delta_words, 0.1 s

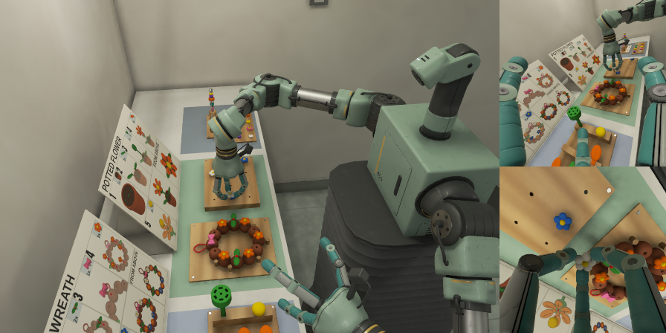R -73 778 827, 0 100 0, 29 0 -96, 23, tips 0 -18 146, 17 10 146, -18 10 146. L 72 577 401, -59 7 80, 77 -23 59, 142, tips 0 82 147, 71 -41 147, -71 -41 147. Base. Camera 871, -1 63 77, 100 1 0

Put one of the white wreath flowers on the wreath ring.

R left 22 near 53 cw 2 close 15t500504498i493497497m506497498 L right 0 tipaway 0 B500500500
